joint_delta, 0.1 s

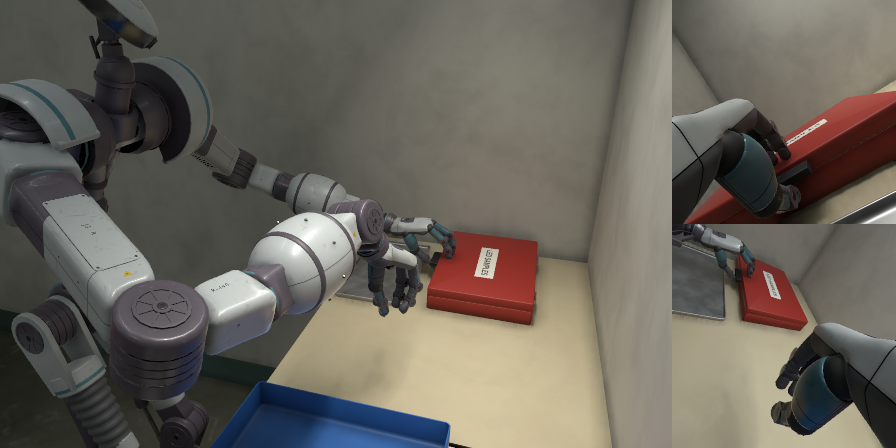R joints 88 30 -83 110 56 -59 27, 623 108 182, 1 0 -100, 57 82 0, 20, tips 21 38 153, 30 78 155, 6 78 155. L joints -1 56 5 93 42 1 14, 645 623 62, 65 1 -76, -76 0 -65, 39, tips 22 -28 153, 30 -86 155, 6 -89 154. Torso joints 512. Base. Camera 862 -934 802, -30 87 -38, 94 33 0

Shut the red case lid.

R501498500497502499498501t500500500i500500500m500500500 L510512476487507499507485t500497499i500504499m500504500 B500500500
